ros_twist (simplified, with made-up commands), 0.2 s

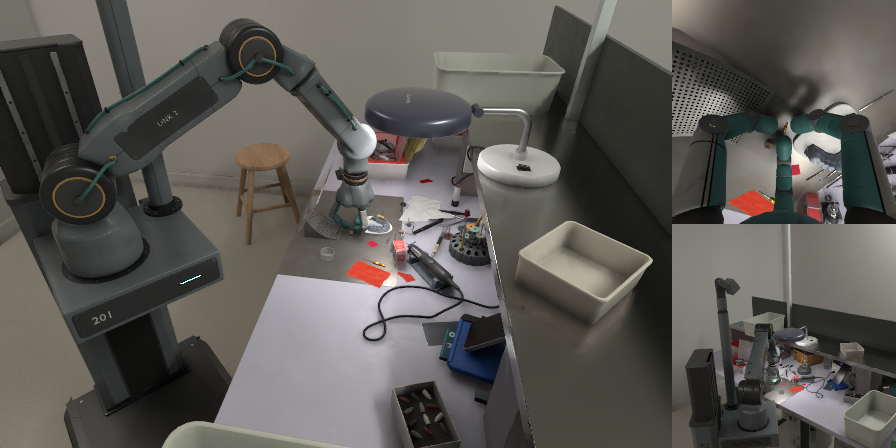R 182 562 5, -5 5 -100, 69 72 0, 17, tips 0 -16 132, 14 8 133, -14 8 133. Camera 903 -74 664, -65 52 -56, 62 78 0

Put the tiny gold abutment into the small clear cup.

twist: {linear: {x: 0.002, y: -0.002, z: -0.021}, angular: {x: 0.00, y: 0.00, z: 0.00}}
gripper: {position: 0.017}
thumb: {thumb_x: 0.000, thumb_y: 0.000, thumb_z: 0.000}
index: {index_x: 0.000, index_y: 0.000, index_z: 0.000}
middle: {middle_x: 0.000, middle_y: 0.000, middle_z: 0.000}
